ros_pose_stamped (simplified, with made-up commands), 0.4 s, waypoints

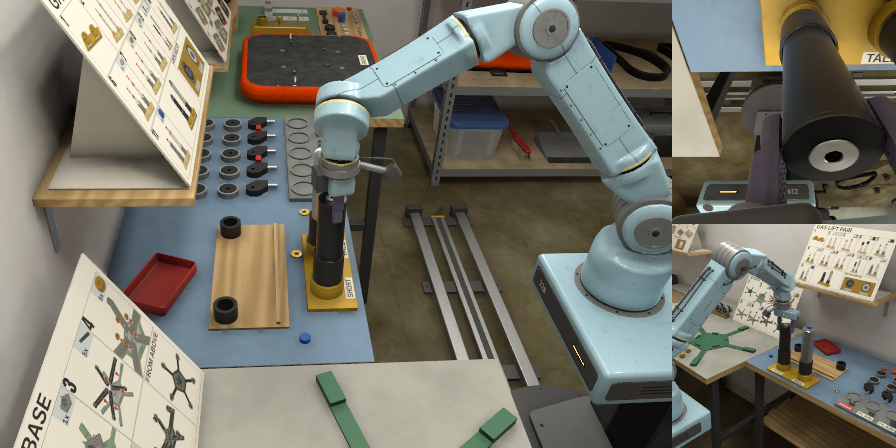R 615 -31 205, -1 1 -100, 20 -98 -1, 49. Camera 740 858 848, -11 -80 -59, -99 10 6
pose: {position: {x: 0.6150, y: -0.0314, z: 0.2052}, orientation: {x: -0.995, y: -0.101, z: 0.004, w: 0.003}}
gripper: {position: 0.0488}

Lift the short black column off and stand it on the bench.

pose: {position: {x: 0.6158, y: -0.0262, z: 0.3459}, orientation: {x: -0.995, y: -0.102, z: 0.002, w: 0.000}}
gripper: {position: 0.0389}
